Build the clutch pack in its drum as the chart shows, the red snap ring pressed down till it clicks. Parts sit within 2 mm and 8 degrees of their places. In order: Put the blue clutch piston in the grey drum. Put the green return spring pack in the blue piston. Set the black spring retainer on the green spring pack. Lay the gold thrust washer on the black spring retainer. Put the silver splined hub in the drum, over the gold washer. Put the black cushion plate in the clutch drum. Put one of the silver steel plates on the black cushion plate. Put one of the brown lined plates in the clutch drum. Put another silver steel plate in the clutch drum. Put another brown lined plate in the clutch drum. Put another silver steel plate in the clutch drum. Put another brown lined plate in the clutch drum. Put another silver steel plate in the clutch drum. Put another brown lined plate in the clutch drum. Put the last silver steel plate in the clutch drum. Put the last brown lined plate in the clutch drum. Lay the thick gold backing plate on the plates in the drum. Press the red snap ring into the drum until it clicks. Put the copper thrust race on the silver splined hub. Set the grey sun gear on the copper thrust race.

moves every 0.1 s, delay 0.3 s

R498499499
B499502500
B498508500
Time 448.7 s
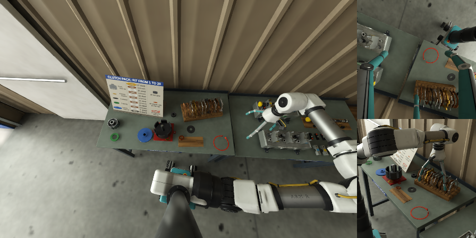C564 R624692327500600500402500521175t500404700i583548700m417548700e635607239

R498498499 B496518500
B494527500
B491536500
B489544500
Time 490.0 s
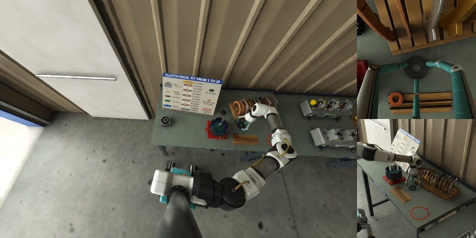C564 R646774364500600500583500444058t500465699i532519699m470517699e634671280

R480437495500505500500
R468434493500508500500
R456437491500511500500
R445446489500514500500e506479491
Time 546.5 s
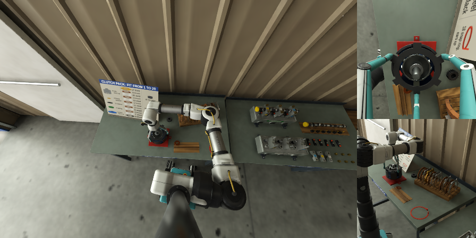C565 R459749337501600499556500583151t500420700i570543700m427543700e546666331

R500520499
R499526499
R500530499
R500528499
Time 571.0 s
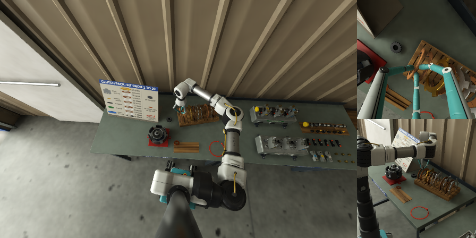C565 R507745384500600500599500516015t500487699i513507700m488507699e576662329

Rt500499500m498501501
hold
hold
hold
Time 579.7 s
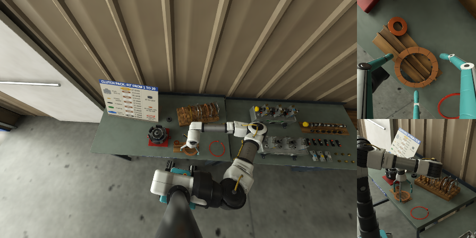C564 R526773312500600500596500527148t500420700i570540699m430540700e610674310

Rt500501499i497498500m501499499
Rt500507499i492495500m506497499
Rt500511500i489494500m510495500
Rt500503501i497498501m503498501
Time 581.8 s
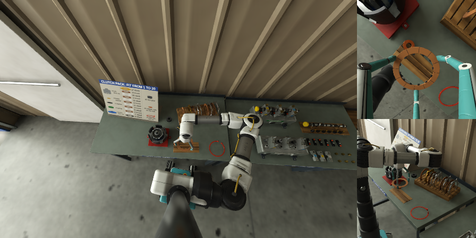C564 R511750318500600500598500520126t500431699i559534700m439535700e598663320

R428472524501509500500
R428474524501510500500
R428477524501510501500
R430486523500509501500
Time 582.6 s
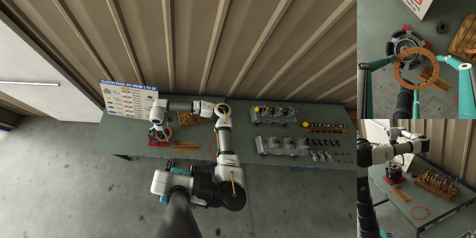C565 R470734333501600499600499501126t500431699i559534700m439535700e558658332

R495524501
R498513500501500501500
hold
hold
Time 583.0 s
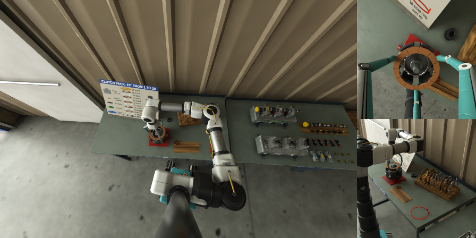C565 R459744337501600499600499496126t500431699i559534700m439535700e547664332

R500500499
hold
hold
hold
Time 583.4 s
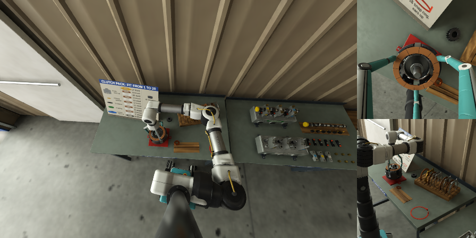C565 R459747337500600500600500496126t500431699i559535700m439535700e547665332

R500499499m509496501
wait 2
R501501499
R501503499500499500500
R501505499
R501507499
R500509499500499500500
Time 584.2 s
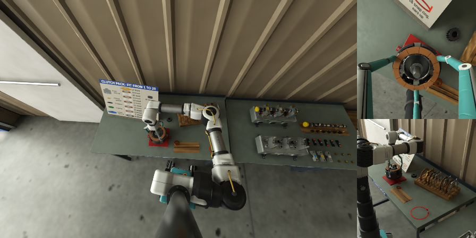C565 R459747337500600500600500496126t500431699i559535700m439535700e547665332

R500512499
R500518499
R500522499
R499524499
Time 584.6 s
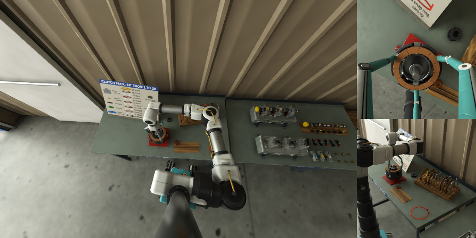C565 R459750337500600500600500497126t500431699i559535700m439535700e547666331

R500522499
R500515499
hold
hold
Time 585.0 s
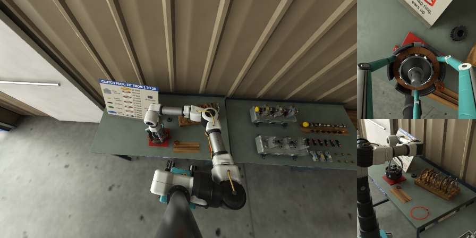C565 R459757337500600499600500497125t500431699i559534700m440535700e547670331

hold
hold
R499499499
hold
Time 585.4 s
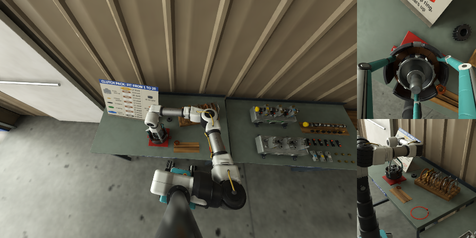C565 R459759337500600500600500497126t500431699i559534700m440535700e547671331

hold
hold
R498499499
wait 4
Rt500503500i496497500m504498500
Rt500499500i500500501m500500501
Ri501501500m499500500
Rt500498500i501501500m499501500
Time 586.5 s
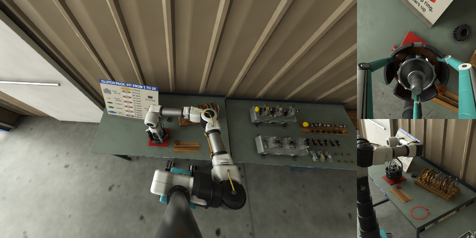C565 R459759337500600500600500497126t500431699i559535700m439535700e546671331

Rt500498500i501501500m498501500
Rt500494500i504502500m495503500
Rt500493500i506503499m495503499
Ri505503499
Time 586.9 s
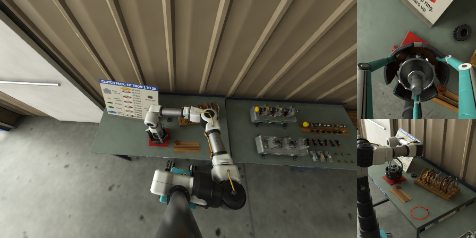C565 R459759337500600500600500497129t500429699i561535700m438536700e546671331

hold
Ri502501500
R500493499
R500482499
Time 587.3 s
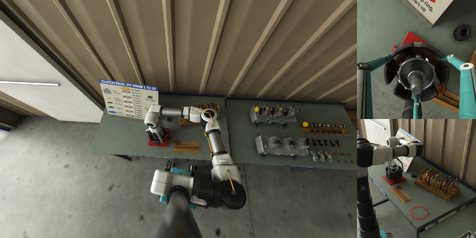C565 R459759337500600500600500497143t500422699i567539699m433539699e546671331

R500466500
R501449501
R510443507t500506500i495497500m505497500
R525448515500498500500t500511500i490494500m510494500
R541459525500497499500t500512500i490494500m511494500
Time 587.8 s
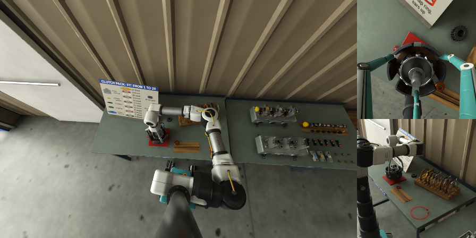C565 R459751337500600500600500497144t500422699i568539699m433539699e547667331

R552470531500496500500t500512500i490494500m511494500
R559478536500496499500t500512500i489494500m511494500
R561482537500496500500t500512500i489494500m511494500
R562484538500496500500t500512500i489494500m511494500
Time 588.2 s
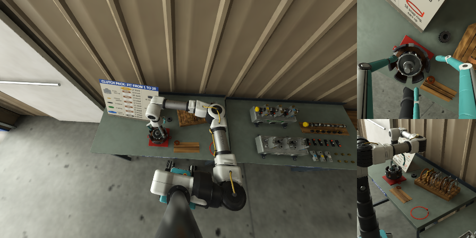C565 R469738344500600500600500500116t500436699i556533699m445532699e557659332

R562485538500496500500t500512500i490494500m511494500
R562486538t500512500i490494500m510494500
R562486538500496499500t500512500i490494500m510494500
R561485538500496499500t500512500i490494500m510494500
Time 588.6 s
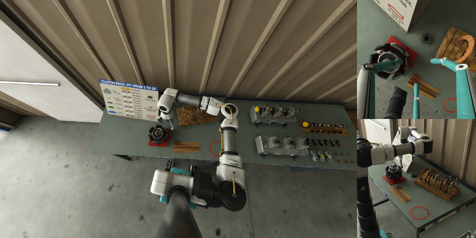C565 R487733355500600500600500504083t500453699i542525699m459524699e573656330

R561485538500496499500t500512500i490494500m510494500
R561485538500496500500t500512500i490494500m510494500
R561485538500496500500t500512500i490494500m510494500
R562485538500496500500t500511500i490494500m510494500
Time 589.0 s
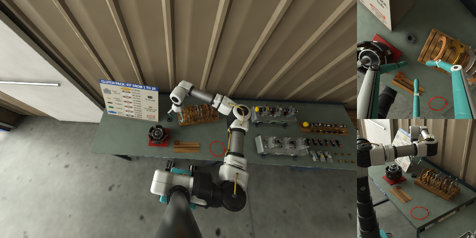C565 R506729366500600500600500508052t500469700i529517699m472516699e585654326

R562485538500496499500t500505500i491495500m504498500
R562486538501496499500t500503500i496498500m504498500
R561488538501496499500t500503499i498499499m503498499
R552502532t500507498i493496497m508495497
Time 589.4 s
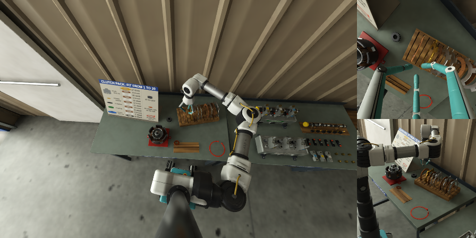C565 R525724378500600499599500512024t500483699i517510700m484510699e594652323

R537524522t500501500i499499500m500499500
R520542512500499500500t500502499i495497499m503498499
R508547505t500499501i502501502m498501502
R502543501i499500500m500500501
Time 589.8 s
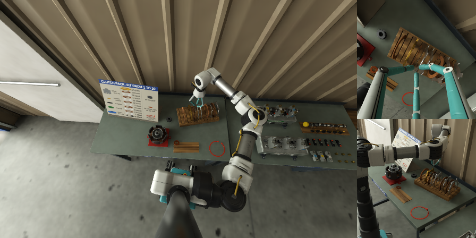C565 R541724389500600500599500515013t500488698i511507698m489506698e598651320

R499535500t500504499i495497498m505497498
R498530499t500500501i499500500m501500500
R497525499t500503499i496497499m505498499
R498519498t500497501i503502502m498502502
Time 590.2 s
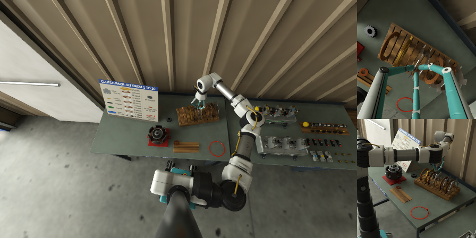C565 R544738390500600499599500516011t500488699i510506698m489506698e598658320

R498511499m498501501
hold
hold
hold
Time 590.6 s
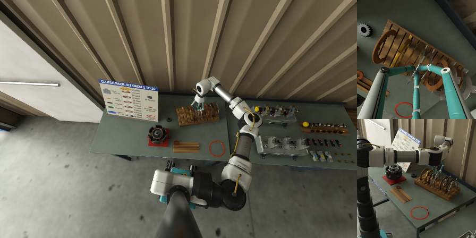C565 R543744390500600500599500516012t500487699i510506699m490506699e598662320

hold
Rt500502500i498499500m502499500
Rt500505500i496497500m504498500
R499499499
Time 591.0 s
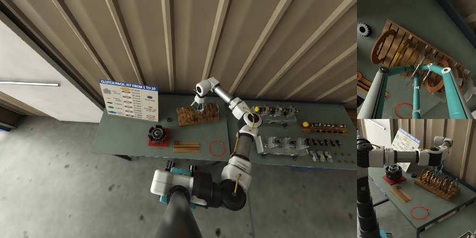C565 R543745390500600500599500516014t500486699i511507699m489507699e598662320

Rt500505500i496497500m504498500
Rt500505500i496498500m503498500
Rt500505500i496498500m503498500
Rt500499500i496498500m504497500
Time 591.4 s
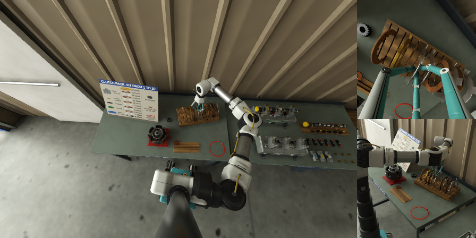C565 R543745390500600500599500516004t500492699i507504699m493504699e598662320

Rt500503499i496497498m503498499
Rt500507497i492495496m508495496
Rt500512496i487493494m512493494
R499497499i488493494
R499488499i488493494
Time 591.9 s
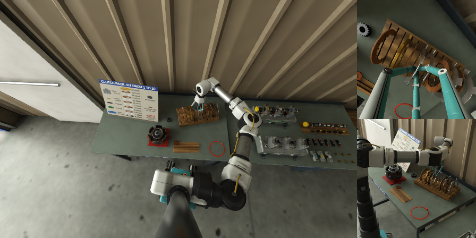C565 R543745390500600500599500516000t500494700i505503700m495503699e598662320

R498477499
R498461498
R499450494i488493495
R502452478
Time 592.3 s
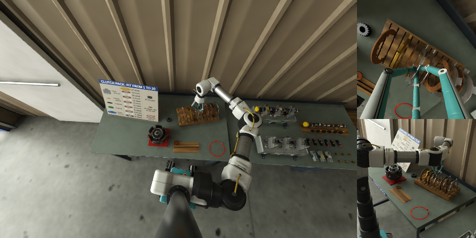C565 R543743390500600500599500516000t500496699i504502699m495502699e598661320

R506463458
R508478440e540487474
R507489430
R501495426500501500500
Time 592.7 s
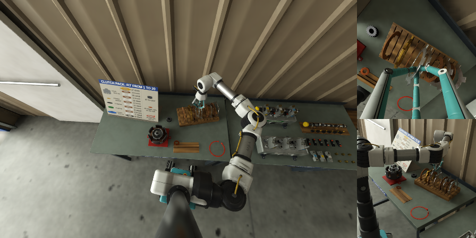C565 R544730385500600500599500516000t500496699i504502699m495502699e603655317

R494499425499502500500
R485501427499503500500
R476501429499504500500
R466502433499504500500
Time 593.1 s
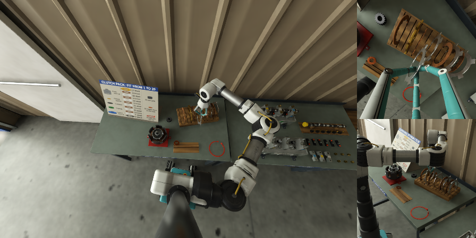C565 R545729368500600501599500515000t500496699i504502699m495502699e612654311

R459503436499505500500e495501505
R453503439499505500500
R450504442499506500500
R449503443499506500500
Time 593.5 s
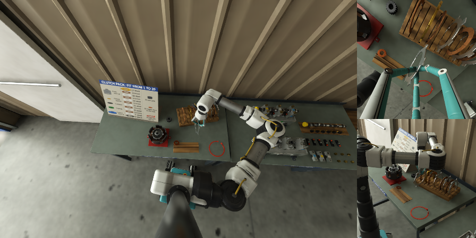C564 R536730345500600501599500511000t500496699i504502699m495502699e616655307

R449506444499506500500
R452515447500506500500
R456525452500505500500
R467534464500504500500
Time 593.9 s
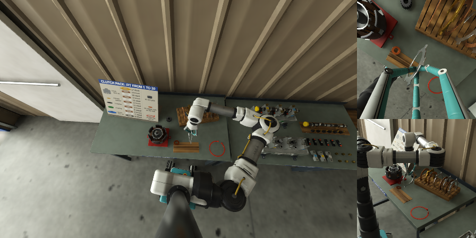C565 R522730327500600500600500505000t500496699i504502699m495502699e608654314

R478538475
R488534486
R494527493
R497516497
